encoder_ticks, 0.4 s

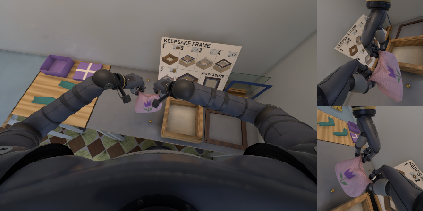R joints 37 31 -70 121 20 -73 44, 416 -10 1054, 1 1 -100, 83 56 2, 0, tips 19 49 124, 21 66 125, 4 51 128, -13 52 121, -27 54 109. L joints 24 42 -47 119 43 -63 6, 435 100 1054, 1 -1 -100, -65 76 -2, 3, tips 16 -39 125, 22 -59 125, 4 -55 127, -13 -49 122, -27 -50 110. Torso joints 930. Base. Head 0 66. Camera 110 0 1618, 41 0 -91, 0 -100 0
2463,2400,1256,3422,2274,1217,2549,0,19,49,124,21,66,125,4,51,128,-13,52,121,-27,54,109,2325,2526,1509,3406,2540,1335,2113,3,16,-39,125,22,-59,125,4,-55,127,-13,-49,122,-27,-50,110,930,0,0,2048,2047,2798

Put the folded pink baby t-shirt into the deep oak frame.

2427,2524,1271,3490,2287,1276,2541,0,16,60,119,20,61,124,5,43,124,-13,52,121,-27,54,109,2326,2432,1461,3412,2441,1281,2171,0,17,-56,119,21,-51,123,5,-47,123,-13,-49,122,-27,-50,110,930,0,0,2048,2048,2798
